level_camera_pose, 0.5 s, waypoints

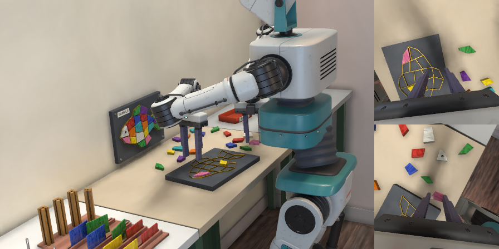R 211 686 1922, 3 99 11, 97 0 -26, 40. L -33 692 1812, -2 100 -4, -74 1 67, 53. Base. Camera 751, -2 30 95, 100 8 0
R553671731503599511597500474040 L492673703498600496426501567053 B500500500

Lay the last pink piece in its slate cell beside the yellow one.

R539671712493599508578500563034 L483673732505599514407500537053
